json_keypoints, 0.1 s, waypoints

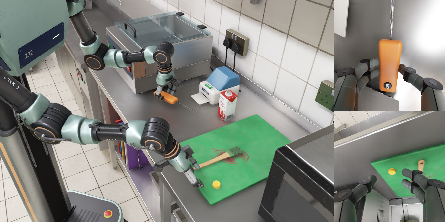R 661 -95 970, 46 26 -85, -50 87 -1, 49, tips 0 -33 146, 12 32 147, -12 32 147. L 421 350 947, -3 18 -98, -41 -90 -15, 34, tips 0 25 145, 12 -26 146, -12 -26 146. Camera 769 -733 1706, -24 76 -60, 95 30 -1
{"right": {"points": [605.2, -125.9, 1071.6, 677.9, -124.4, 970.2, 643.7, -65.0, 969.7], "thumb": [0.0, -33.4, 145.8], "index": [11.5, 32.4, 146.6], "middle": [-11.5, 32.1, 146.7]}, "left": {"points": [424.4, 328.4, 1065.2, 409.8, 325.6, 943.1, 432.1, 374.1, 951.3], "thumb": [0.0, 25.0, 144.9], "index": [11.5, -26.0, 146.5], "middle": [-11.5, -26.1, 146.5]}}

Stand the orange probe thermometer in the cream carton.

{"right": {"points": [605.9, -126.7, 1071.0, 678.8, -125.5, 969.6, 644.2, -65.3, 969.2], "thumb": [0.0, -33.6, 145.8], "index": [11.5, 32.8, 146.8], "middle": [-11.5, 32.2, 146.9]}, "left": {"points": [451.9, 316.9, 1099.5, 443.3, 347.6, 982.2, 466.5, 376.7, 994.7], "thumb": [0.0, 0.6, 135.2], "index": [11.5, -5.1, 139.6], "middle": [-11.5, -6.2, 140.1]}}
